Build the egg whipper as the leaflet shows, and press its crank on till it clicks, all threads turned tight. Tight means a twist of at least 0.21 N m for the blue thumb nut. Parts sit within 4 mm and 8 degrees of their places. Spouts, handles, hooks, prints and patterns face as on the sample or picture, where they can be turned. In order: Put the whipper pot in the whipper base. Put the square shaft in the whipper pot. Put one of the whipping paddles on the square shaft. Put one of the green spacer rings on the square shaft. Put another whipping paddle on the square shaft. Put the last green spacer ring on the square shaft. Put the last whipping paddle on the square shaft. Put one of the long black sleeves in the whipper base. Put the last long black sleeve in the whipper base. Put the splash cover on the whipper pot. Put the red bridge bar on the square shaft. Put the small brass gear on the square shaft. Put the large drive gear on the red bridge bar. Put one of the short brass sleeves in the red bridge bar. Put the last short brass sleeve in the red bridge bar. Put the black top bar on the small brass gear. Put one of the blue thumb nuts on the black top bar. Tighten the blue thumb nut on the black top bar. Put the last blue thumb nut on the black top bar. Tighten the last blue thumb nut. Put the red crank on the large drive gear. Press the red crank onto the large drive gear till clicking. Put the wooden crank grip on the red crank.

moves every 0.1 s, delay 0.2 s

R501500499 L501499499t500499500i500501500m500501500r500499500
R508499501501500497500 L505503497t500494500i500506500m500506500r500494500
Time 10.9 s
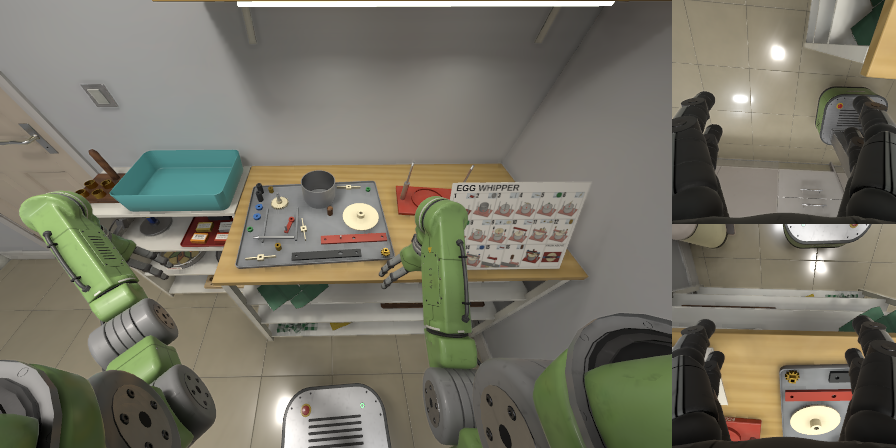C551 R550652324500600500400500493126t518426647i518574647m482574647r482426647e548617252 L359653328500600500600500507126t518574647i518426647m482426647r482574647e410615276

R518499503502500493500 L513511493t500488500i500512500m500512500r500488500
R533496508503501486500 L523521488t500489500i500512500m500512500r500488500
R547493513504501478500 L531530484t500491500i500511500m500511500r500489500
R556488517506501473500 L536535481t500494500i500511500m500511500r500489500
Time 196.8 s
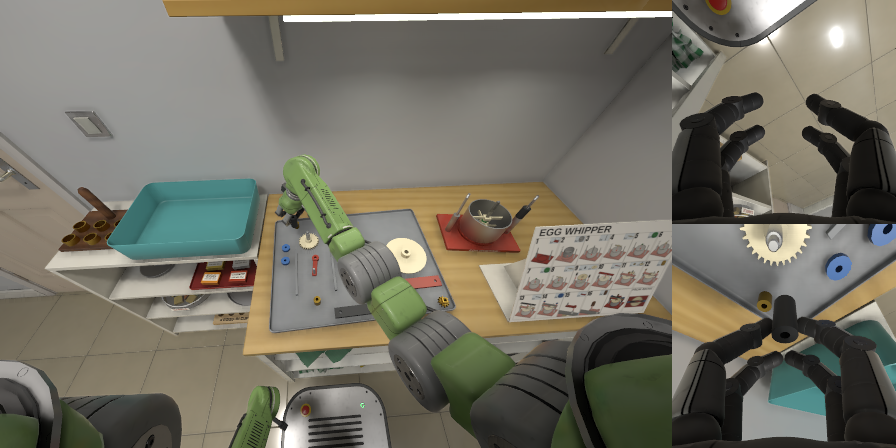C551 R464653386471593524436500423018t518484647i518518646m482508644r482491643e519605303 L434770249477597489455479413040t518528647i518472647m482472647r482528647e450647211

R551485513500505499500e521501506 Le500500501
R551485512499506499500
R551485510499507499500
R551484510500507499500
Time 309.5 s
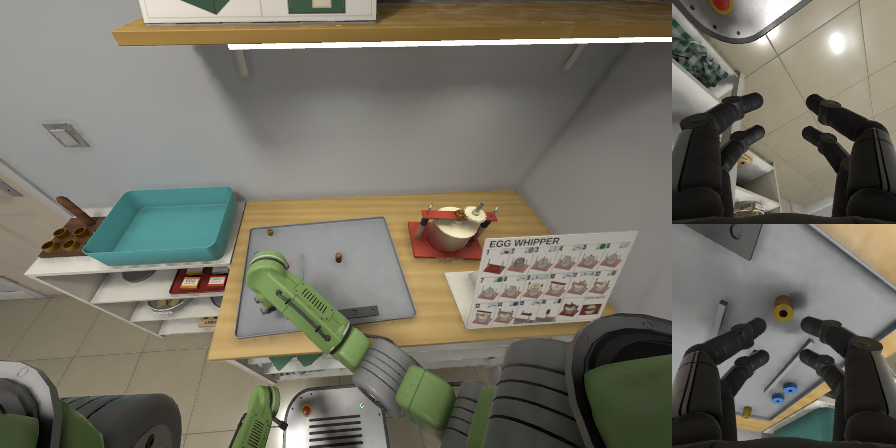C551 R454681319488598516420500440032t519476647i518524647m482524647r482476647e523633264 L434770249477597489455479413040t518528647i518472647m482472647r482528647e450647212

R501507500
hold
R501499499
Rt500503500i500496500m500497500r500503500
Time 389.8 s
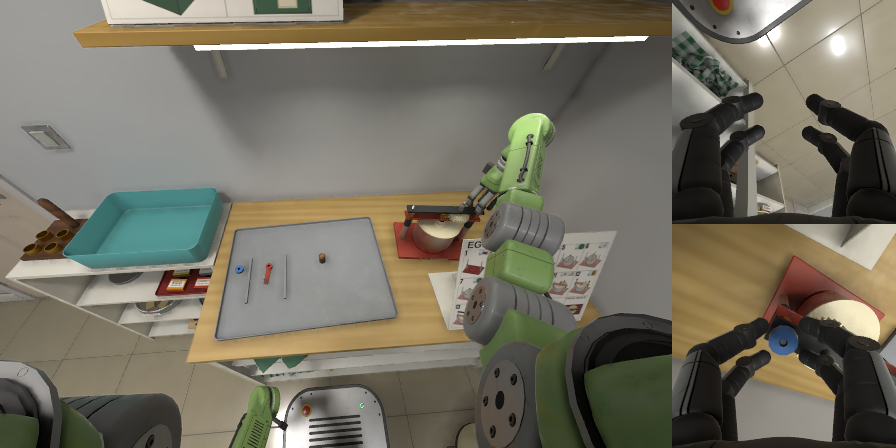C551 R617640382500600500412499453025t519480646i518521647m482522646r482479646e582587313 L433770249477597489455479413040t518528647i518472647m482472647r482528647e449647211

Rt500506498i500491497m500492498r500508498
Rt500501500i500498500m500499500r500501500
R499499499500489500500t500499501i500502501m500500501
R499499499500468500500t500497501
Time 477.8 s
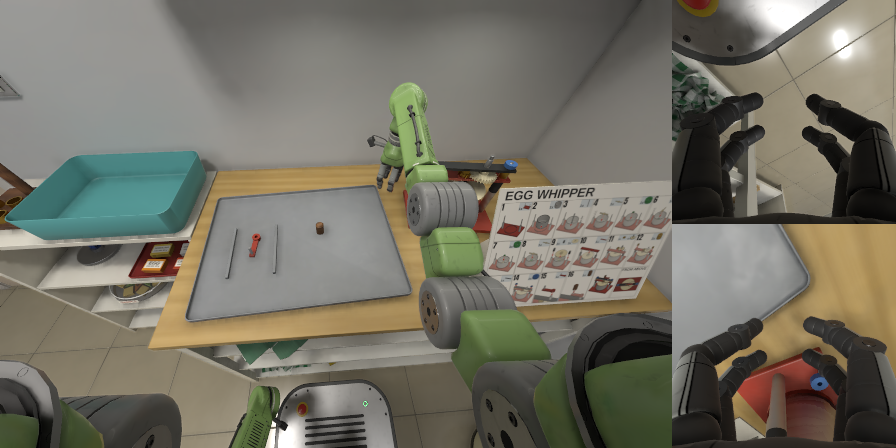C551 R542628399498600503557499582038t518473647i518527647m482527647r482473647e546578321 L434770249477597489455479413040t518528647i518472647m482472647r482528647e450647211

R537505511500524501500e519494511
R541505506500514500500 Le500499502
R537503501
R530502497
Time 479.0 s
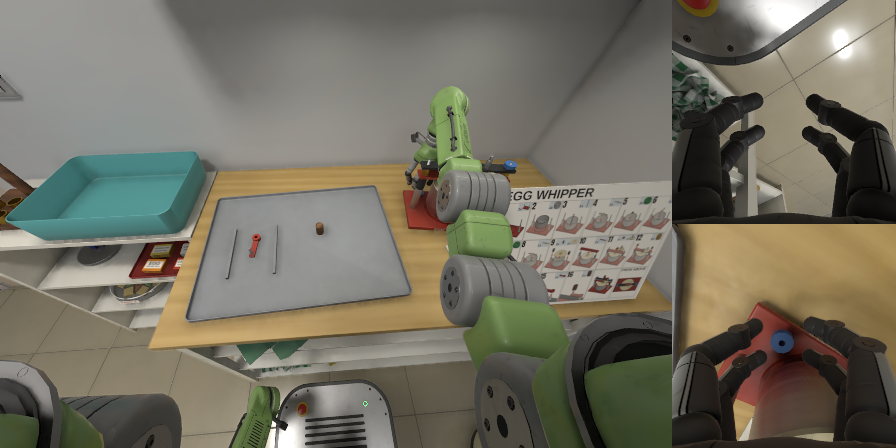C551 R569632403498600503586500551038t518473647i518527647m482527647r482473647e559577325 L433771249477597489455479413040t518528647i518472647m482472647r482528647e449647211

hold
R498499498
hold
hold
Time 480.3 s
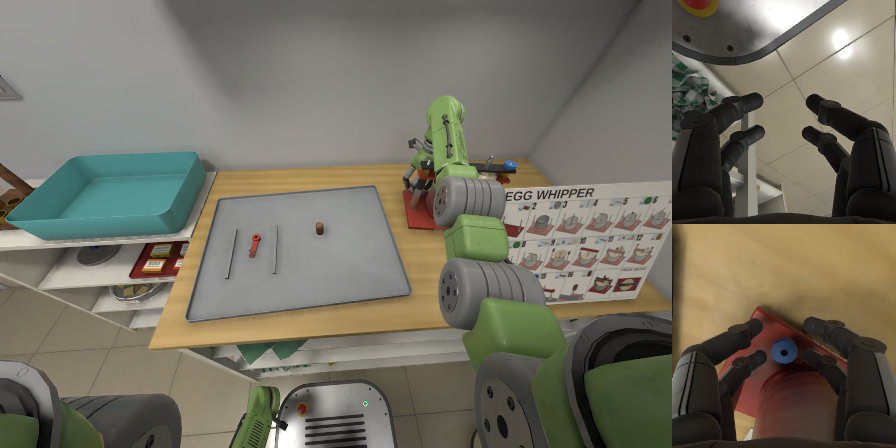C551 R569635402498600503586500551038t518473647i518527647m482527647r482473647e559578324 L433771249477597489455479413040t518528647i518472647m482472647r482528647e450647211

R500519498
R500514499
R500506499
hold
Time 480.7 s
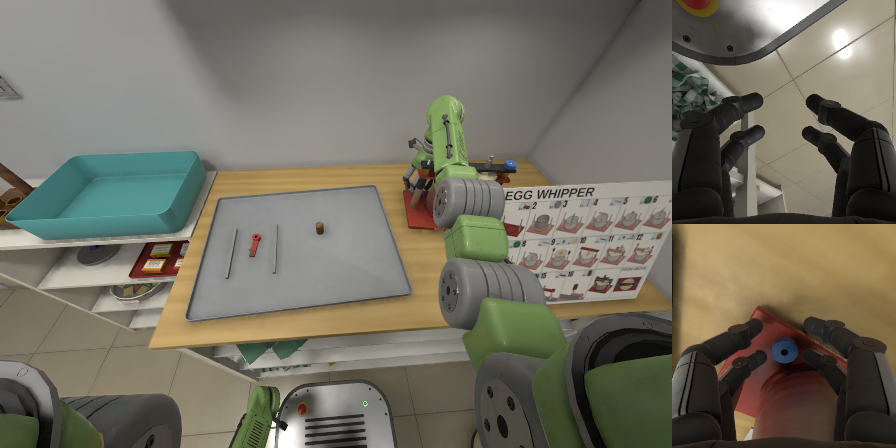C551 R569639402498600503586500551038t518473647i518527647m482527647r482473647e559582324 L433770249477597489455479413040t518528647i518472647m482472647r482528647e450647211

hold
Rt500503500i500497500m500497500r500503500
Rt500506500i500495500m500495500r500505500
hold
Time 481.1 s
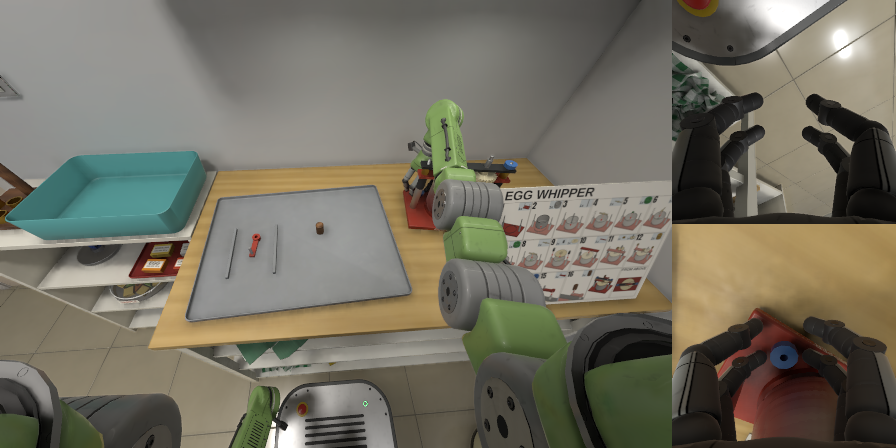C551 R569640403498600503586500551037t518473647i518526647m482527647r482474646e559582324 L434770249477597489455479413040t518528647i518472647m482472647r482528647e450647211

Rt500506500i500495500m500495500r500505500
Rt500504500i500495500m500495500r500505500
Rt500502500i500498500m500498500r500502500
Rt500504498i500494498m500493498r500507498
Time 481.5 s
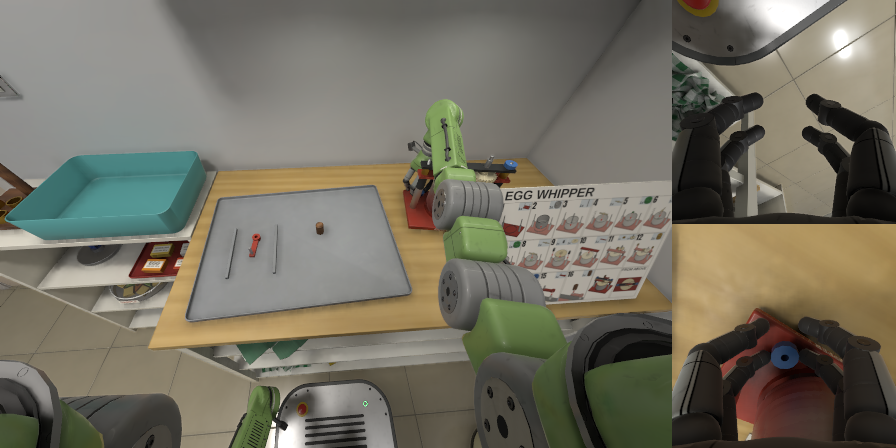C551 R569640402498600503586500551024t518481647i518520647m482522647r482479647e559582324 L433770249477597489455479413040t518528647i518472647m482472647r482528647e450647211

Rt500506498i500492497m500490497r500510497
Rt500505498i500492497m500490497
Rt500505499i500494498m500489497r500510497
hold
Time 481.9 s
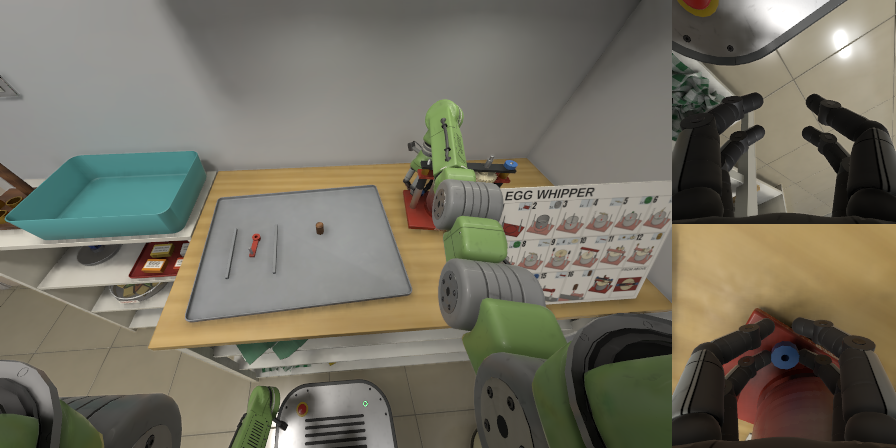C551 R569640402498600503586500551011t518486645i518513644m482521646r482480646e559582324 L433770249477597489455479413040t518528647i518472647m482472647r482528647e450647211

Rt500495502i500507503m500497500r500502500
hold
Ri500507503m500496501r500503501
Rm500495500r500504500
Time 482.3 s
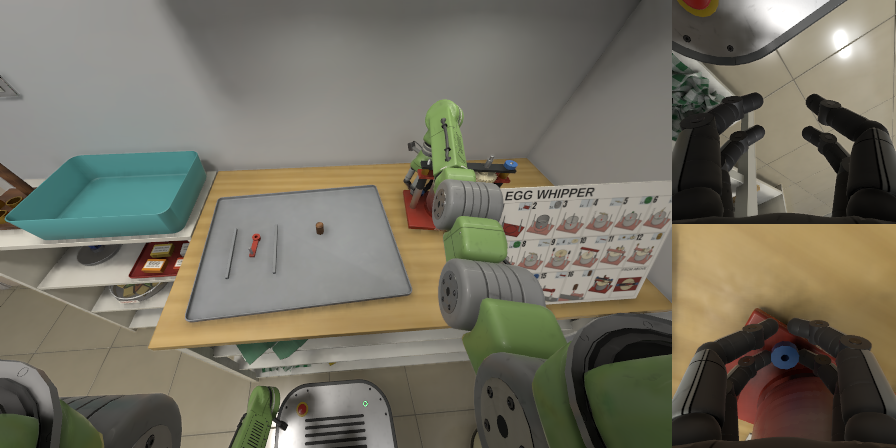C551 R569640402498600503586500551016t518484646i518515646m482521647r482480647e559582324 L434770249477597489455479413040t518528647i518472647m482472647r482528647e450647211

R500496499
R499493498m500495499r500505499
R500491499501500500500m500494499r500506499
R500492498m500494498
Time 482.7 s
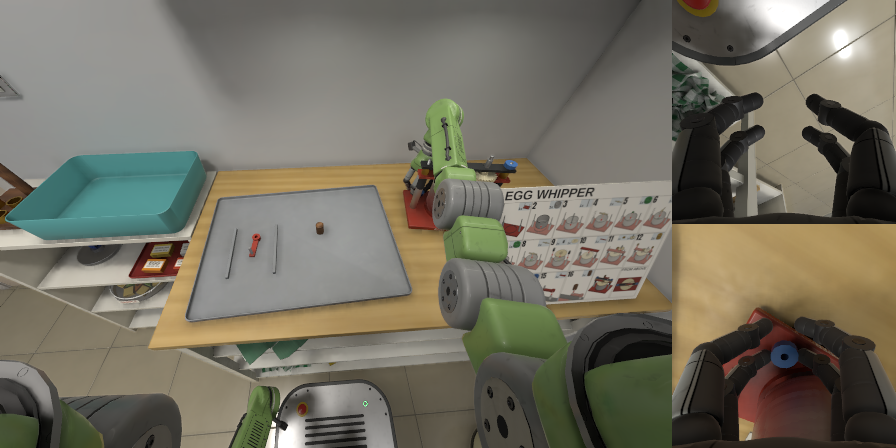C551 R569638402498600503586500551020t518482647i518518647m482520648r482479648e559581324 L433770249477597489455479413040t518528647i518472647m482472647r482528647e450647211

R500493499m500493498r500507498
R499495499
R499493499m500493497r500508497
R499490498m500492497r500508497
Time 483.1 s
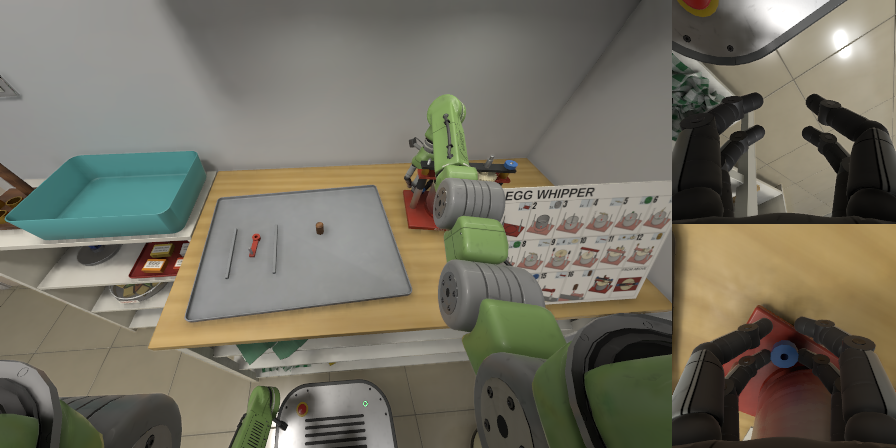C551 R569636402498600503586500551020t518482647i518518647m482520648r482479648e559580324 L433770249477597489455479413040t518528647i518472647m482472647r482528647e450647211

R500492498r500509497
hold
Rm500491497r500509497
Rr500510497
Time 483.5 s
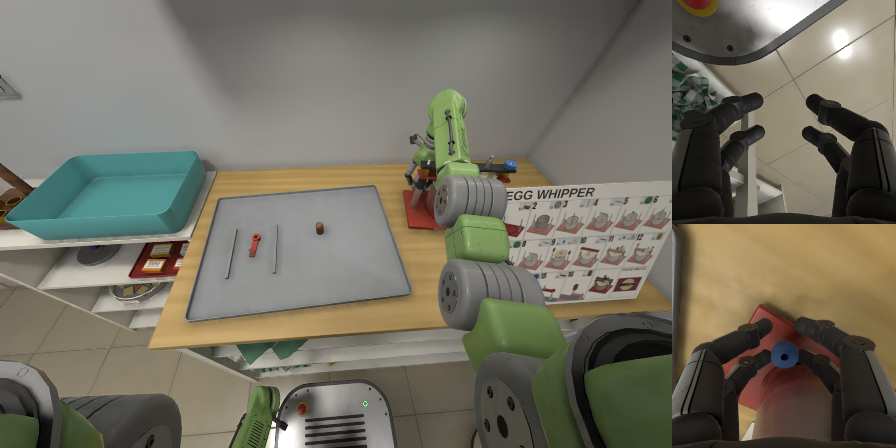C551 R569634402498600504586500551020t518482647i518518647m482520647r482480647e559579324 L433770249477597489455479413040t518528647i518472647m482472647r482528647e450647211

R499499499m500490497
R495497500
R491494502r500511496
R488493503m500489496
R486492504
R486493503r500511496
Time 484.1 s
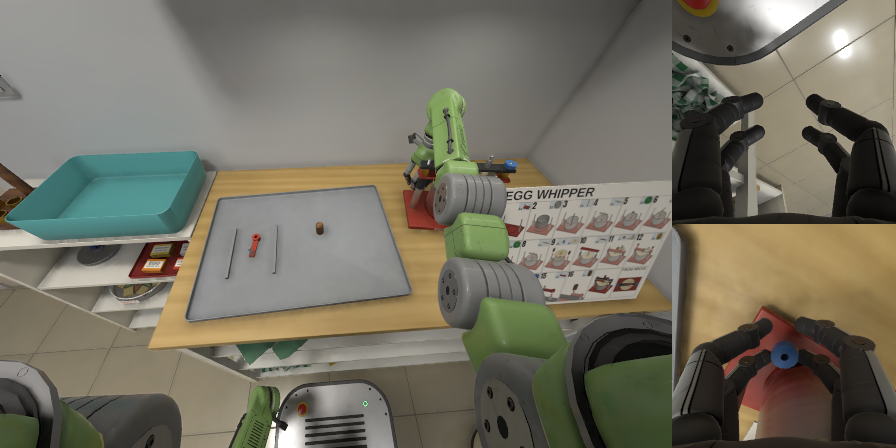C551 R567633403498600503586500551020t518482647i518518647m482520647r482480647e557576325 L433770249477597489455479413040t518528647i518472647m482472647r482528647e450647211

R489492503m500488496r500512496
R494495501
hold
Rm500487496r500513496
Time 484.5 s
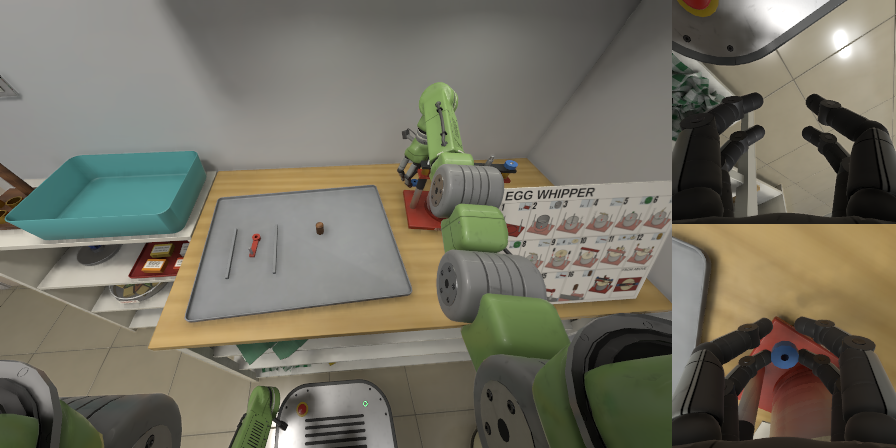C551 R562630405498600503586500551020t518482647i518518647m482520647r482480647e555573326 L434770249477597489455479413040t518528647i518472647m482472647r482528647e450647211

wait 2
Rm500486495r500514495
R499498498e500500501 L500498500e500497502
R499494498e500496501 L500494500e500493502
R500488499m500485495r500515495e500489501 L500489499e500488502
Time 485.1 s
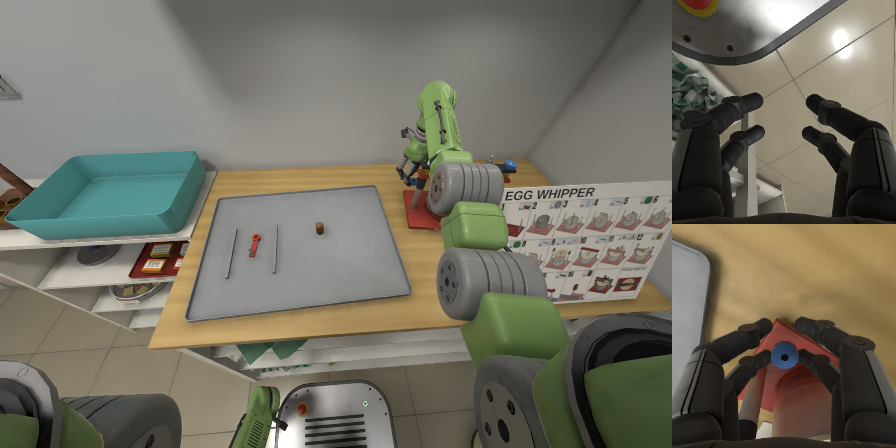C551 R562630405498600503586500551020t518482647i518518647m482520647r482480647e555573326 L433770249477597489455479413040t518528647i518472647m482472647r482528647e450647211

R500481499e500482501 L500483499e500483501
R500475498e500477501 L500477499e500479498
R499473498e500475500 L500473500e500477496
R499474498m500484495r500516495e500476501 L500474500e500477497
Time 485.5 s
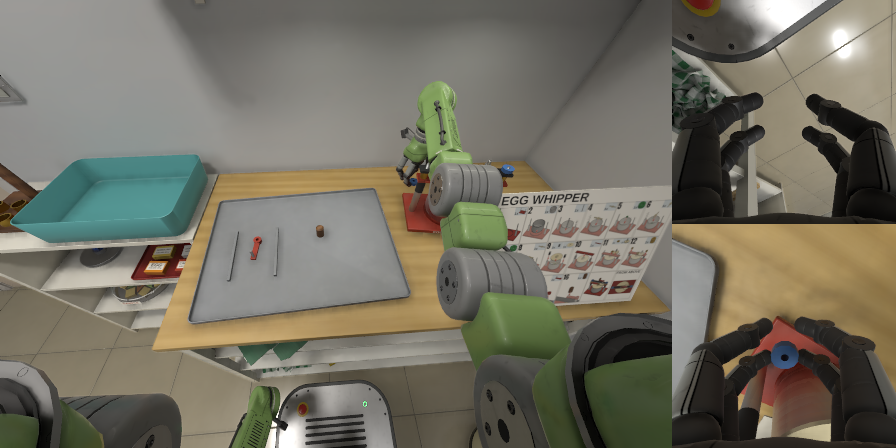C551 R562630405498600503586500551020t518482647i518518647m482520647r482480647e555572326 L434770249477597489455479413040t518528647i518472647m482472647r482528647e450646211

R500476498e500477501 L500477500e500478500
R500479498e500478500 L499479499e500479501
R500479498m500483494e500478501 L499479499e500479501
R499477498r500517494e500478501 L500478500e500479501
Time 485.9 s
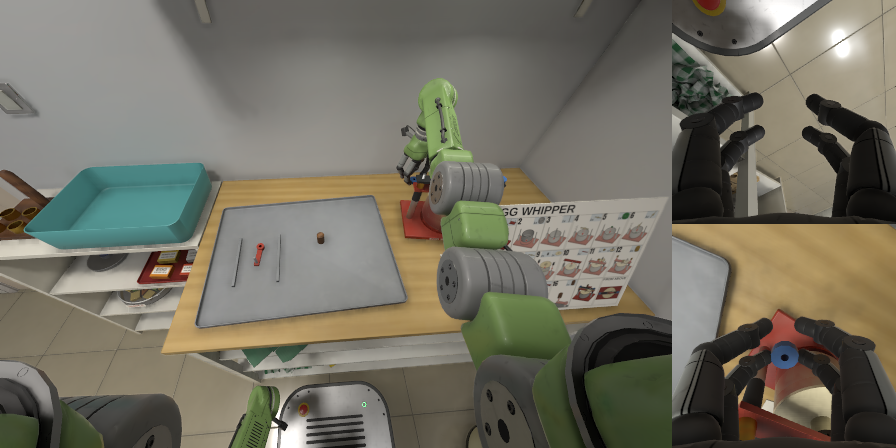C551 R562629405498600503586500551020t518482647i518518647m482520647r482480647e555572326 L434769249477597489455479413040t518528647i518472647m482472647r482528647e450646210

R499477498e500478501 L500478500e500479500
R499478498e500479501 L500479500e500479501
R500479498m500482494e500479501 L500480499e500479502
R500477498r500518494e500477501 L500478499e500478501
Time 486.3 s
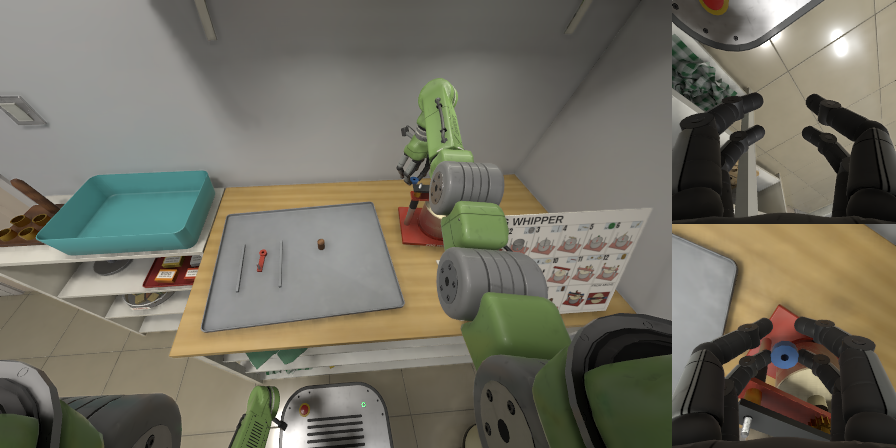C551 R561628405498600503586500551020t518482647i518518647m482520647r482480647e555572326 L433769249477597489455479413040t518528647i518472647m482472647r482528647e450646209

R500478499m500482493e500477501 L500479499e500478501
R500477499r500518493e500478501 L500478500e500479501
R500479498r500519493e500479501 L500479500e500479501
R499478498m500481493e500478500 L500478500e500479501
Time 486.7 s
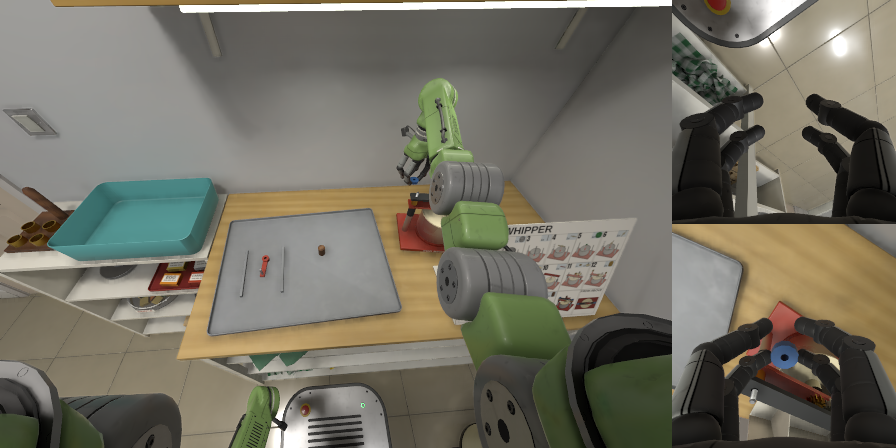C551 R562629405498600503586500551020t518482647i518518647m482519647r482480647e555572326 L433769249477597489455479413040t518528647i518472647m482472647r482528647e450646210

R499480498e500480500 L500481499e500479503
R499484498e500483500 L500485499e500481507
R500491498r500520492 L500492499e500488506
Rm500481492 L500497500
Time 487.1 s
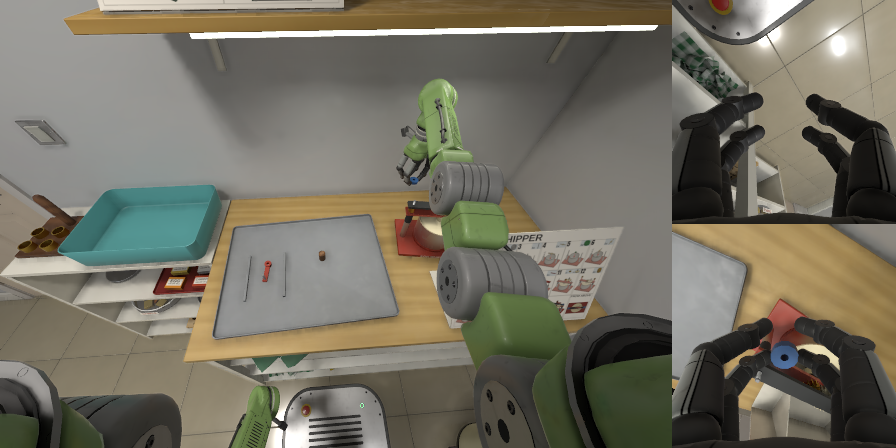C551 R561629405498600504586500551020t518482647i518518647m482519647r482480647e555573326 L434770249477597489455479413040t518528647i518472647m482472647r482528647e450646211

hold
Rm500480492r500520492
hold
Rr500521492
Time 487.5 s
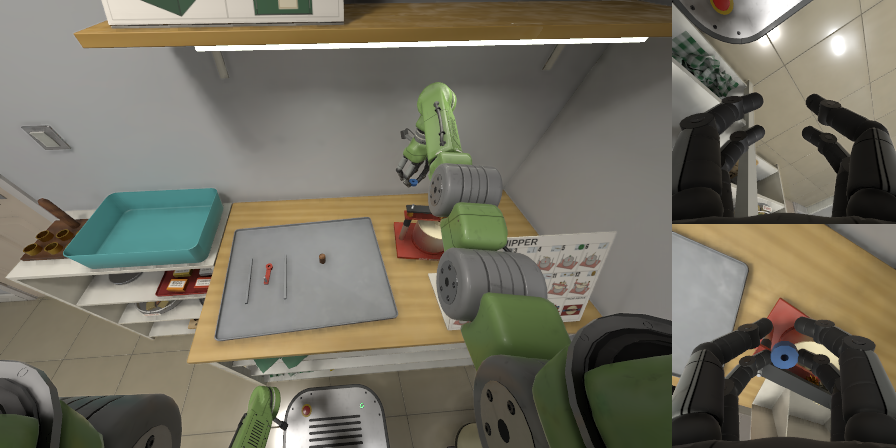C551 R562631405498600503586500551020t518482647i518518647m482519647r482481647e555574326 L434771249477597489455479413040t518528647i518472647m482472647r482528647e449647211

hold
R499499494501499500500
R499499486502498500500m500479492r500521491
R498500476503496500500
R498499467505494499500r500522491
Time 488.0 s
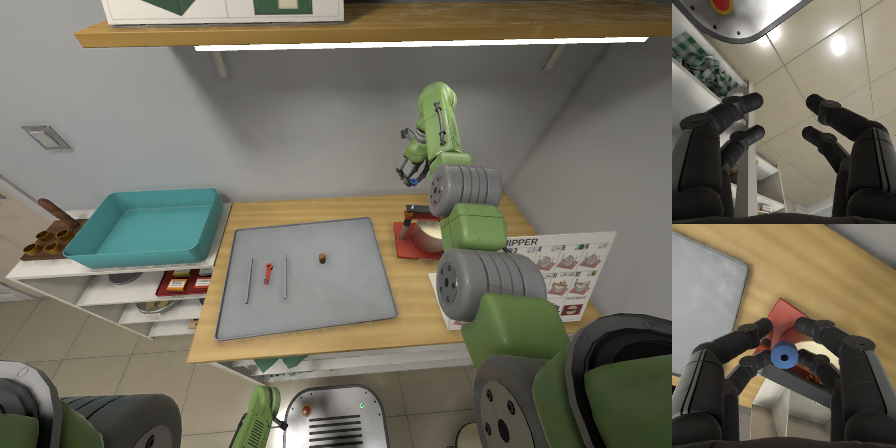C551 R561630404498600504585499552020t518482647i518518647m482519647r482481647e555578324 L434771249477597489455479413040t518528647i518472647m482472647r482528647e450647211

R498499462506492499500m500479491
R499498468506489499500
R499499482505486498500m500478491r500522491
R500500502503483498500
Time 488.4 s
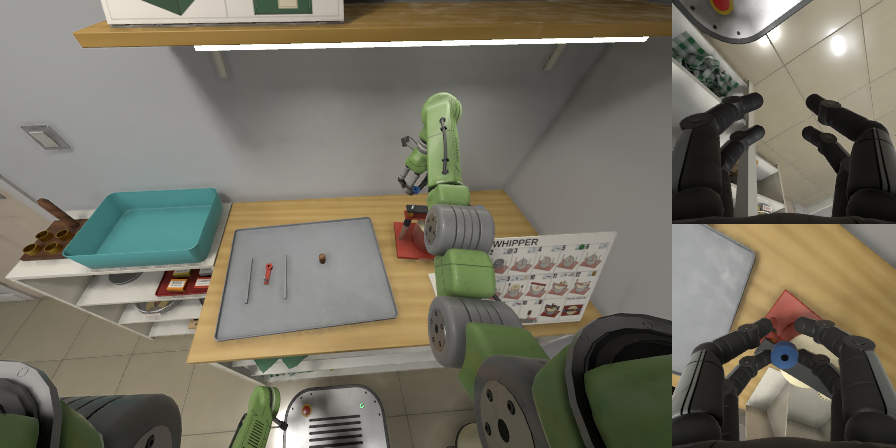C551 R561630392499599512580494560020t518482647i518518647m482519647r482481647e554593309 L434771249477597489455479413040t518528647i518472647m482472647r482528647e449647211

R501500521501482498500e502497519 Le500501501
R502500533500482498500r500523491
R502499536499482498500
R501498517497482499500
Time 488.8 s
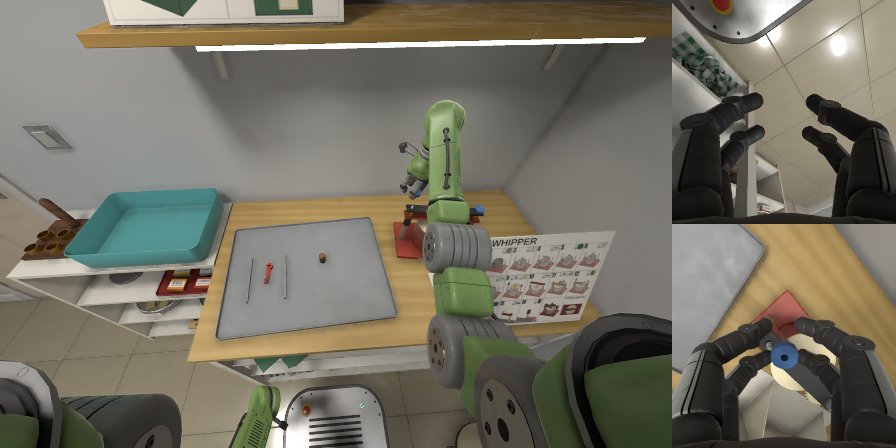C551 R561630395498599516563489577020t518482647i518518647m482519647r482481647e555593315 L434771249477597489455479413040t518528647i518472647m482472647r482528647e450647212

R499497489496483499500m500477491r500523490
R498498468494485499500
R498497461493489500500m500477490
R498498465494493501500r500524490
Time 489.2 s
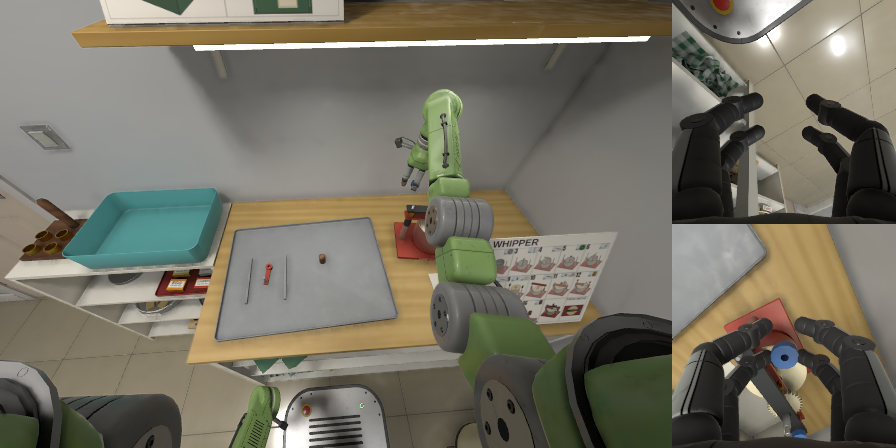C551 R561631398496599510542493590020t518482647i518518647m482519647r482481647e555589316 L434771248477597489455479413040t518528647i518472647m482472647r482528647e449647210

R499500475495496501500
R499501486m500476490
hold
hold
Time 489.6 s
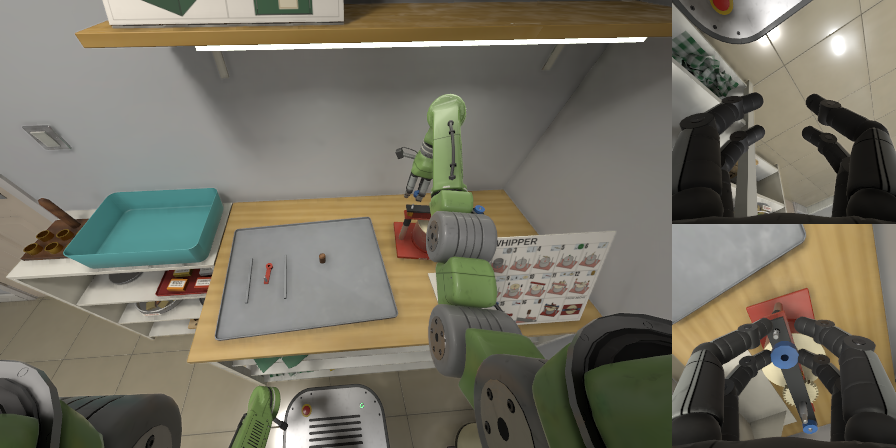C551 R561630386495600503533499594020t518482647i518518647m482519647r482481647e555590311 L434771249477597489455479413040t518528647i518472647m482472647r482528647e450647212

hold
Rr500525490
R497501497
R495504497m500475489r500525489
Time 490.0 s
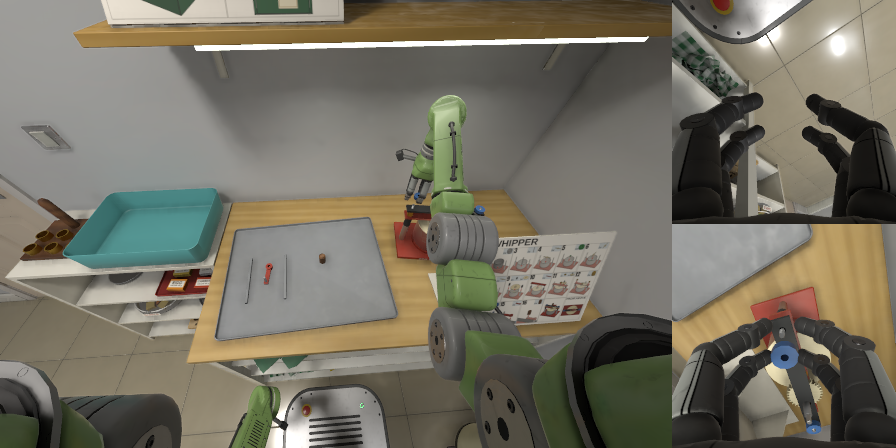C551 R561630385495600502533500594020t518482647i518518647m482519647r482481647e555589310 L434771249477597489455479413040t518528647i518472647m482472647r482528647e450647211

R495508498500499500500
R497510499
R498510498
R499508498r500526489
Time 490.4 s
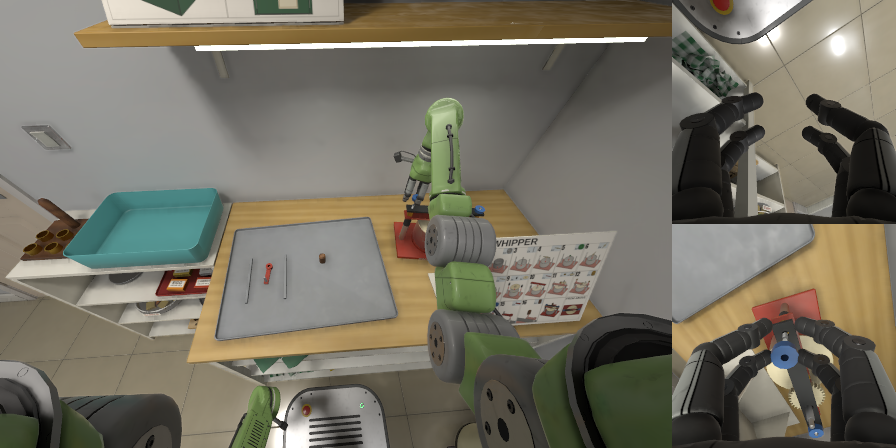C551 R559633385495600502532500595020t518482647i518518647m482519647r482481647e554592310 L434771249477597489455479413040t518528647i518472647m482472647r482528647e450647212

R500504499
R500501499m500474489
hold
hold
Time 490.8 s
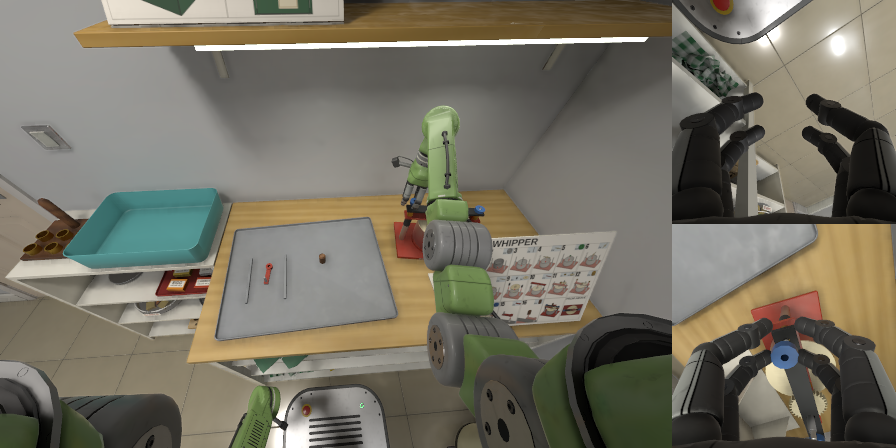C551 R559636385495600501532500595020t518482647i518518647m482519647r482481647e554593310 L434771249477597489455479413040t518528647i518472647m482472647r482528647e449647211

hold
R500500499
R500501499m500474488r500527488
R500501499m500473488
R500502498
R500502498
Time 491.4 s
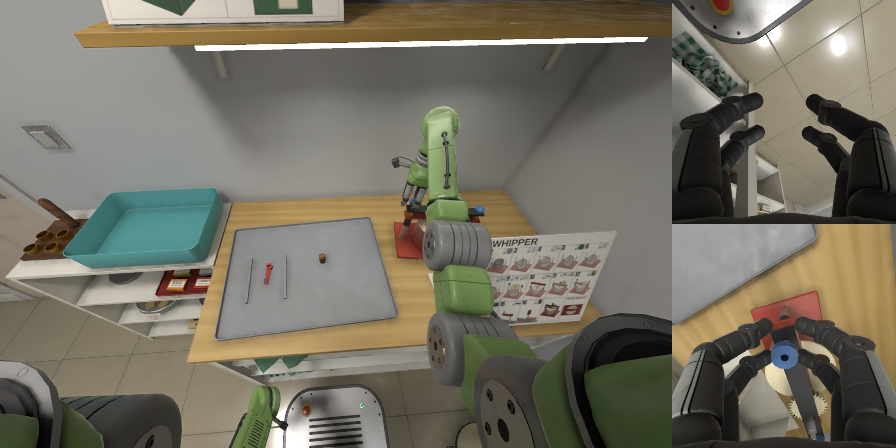C551 R559636385495600502532500595020t518482647i518518647m482519647r482481647e554594310 L434771249477597489455479413040t518528647i518472647m482472647r482528647e450647211

hold
R500498499
R499497499
R499497499r500528488
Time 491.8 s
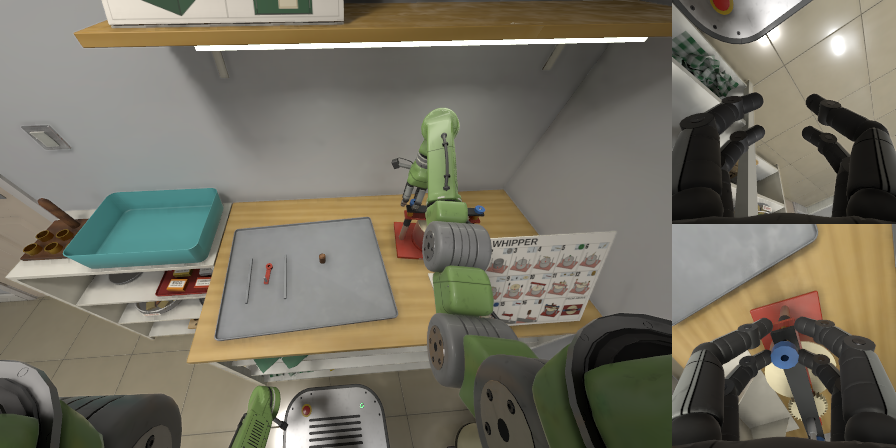C551 R559637385495600502532500595020t518482647i518518647m482519647r482481647e554594310 L434771249477597489455479413040t518528647i518472647m482472647r482528647e450647211

R500499499m500472488
R500501499
R500502498
R500502498m500472487r500528487
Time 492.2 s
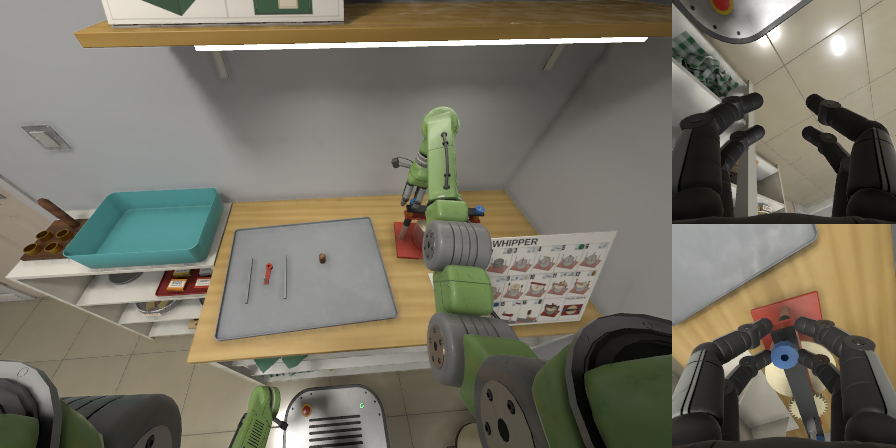C551 R559637385495600501532500595020t518482647i518518647m482519647r482481647e554594310 L434771249477597489455479413040t518528647i518472647m482472647r482528647e450647211

hold
hold
Rm500471487r500528487
hold
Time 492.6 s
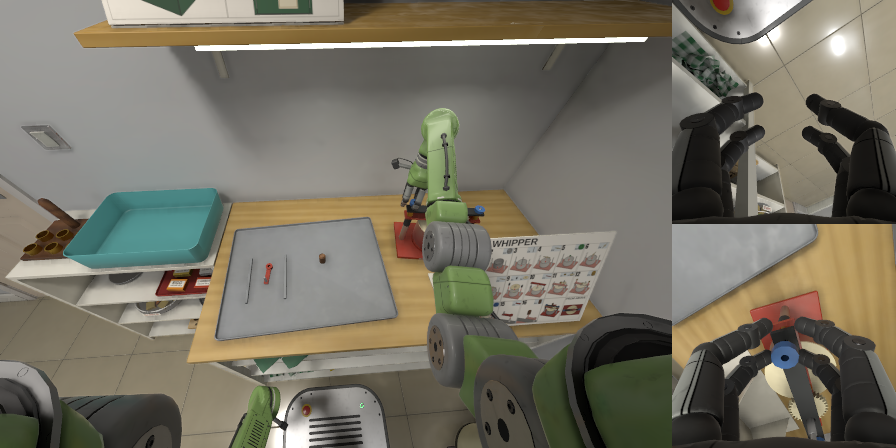C551 R559637385495600502532500595020t518482647i518518647m482519647r482481647e554594310 L434771249477597489455479413040t518528647i518472647m482472647r482528647e450647211

hold
hold
R499501499
R499502499r500529487
Rm500470486
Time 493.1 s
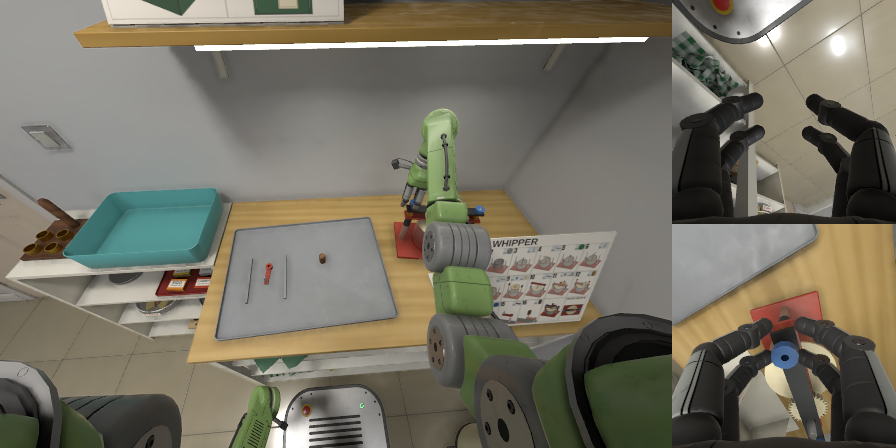C551 R559638385495600502532500595020t518482647i518518647m482519647r482481647e554595309 L434771249477597489455479413040t518528647i518472647m482472647r482528647e450647211

R500499498
R500498498
hold
R500499498
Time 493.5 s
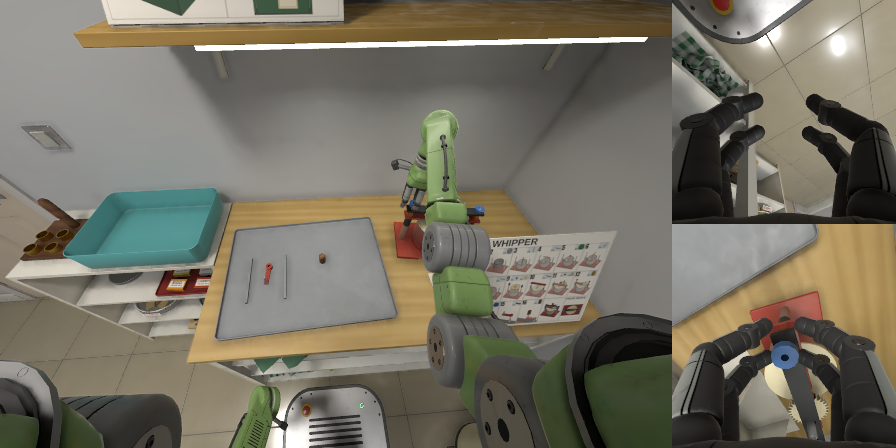C551 R559638385495600502532500595020t518482647i518518647m482519647r482481647e554595309 L434771249477597489455479413040t518528647i518472647m482472647r482528647e449647211

R500501498
Rm500469486r500529486
hold
hold
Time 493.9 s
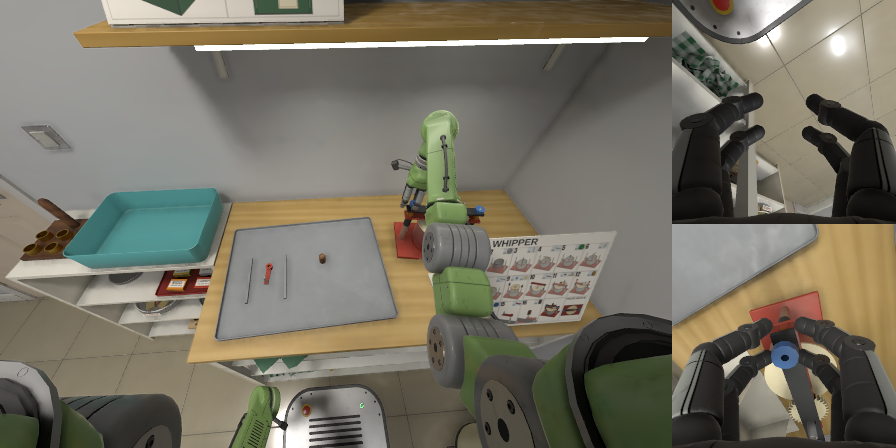C551 R559639385495600502532500595020t518482647i518518647m482519647r482481647e554595309 L434771249477597489455479413040t518528647i518472647m482472647r482528647e450647211

Rm500469485
R500501499
R500503499
Rr500530486
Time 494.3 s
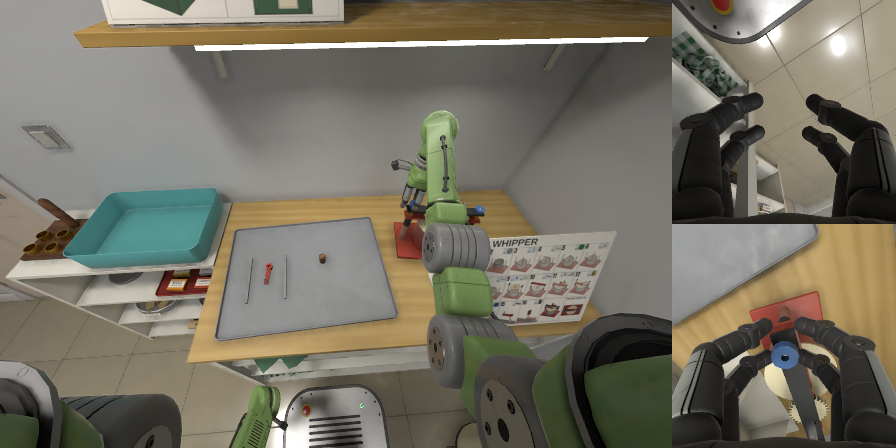C551 R559639385495600501532500595020t518482647i518518647m482519647r482481647e554595309 L434771249477597489455479413040t518528647i518472647m482472647r482528647e450647211

R500498498m500468485
R500497498
R500500498
Rt500494500i500506500m500473487r500524488
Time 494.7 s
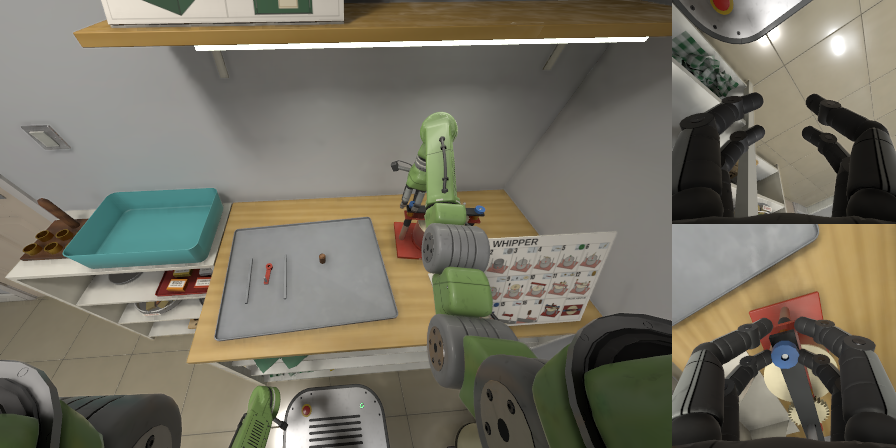C551 R559640385495600501532500595020t518482647i518518647m482519647r482481647e554596309 L434771249477597489455479413040t518528647i518472647m482472647r482528647e450647211

R500500498t500492500i500508500m500477488r500521489
Rm500478488r500519489
R500500498m500479488r500518490
Rm500480490r500517492
